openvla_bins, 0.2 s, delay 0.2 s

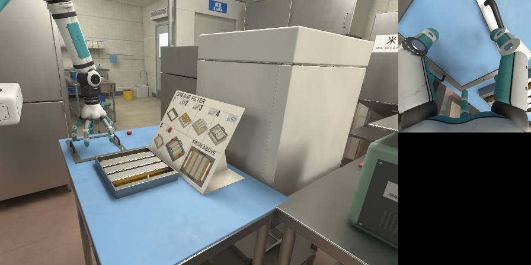R -458 18 986, -4 95 31, 59 27 -76, 148, tips 0 -82 146, 77 -25 147, 48 66 147, -48 66 146, -78 -26 147. Base. Camera 408, 4 -95 -32

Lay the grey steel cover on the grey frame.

128 135 130 128 128 128 239 128 128 128 128 128 128 128 128 128 128 128 128 128 128 128 128 128 128
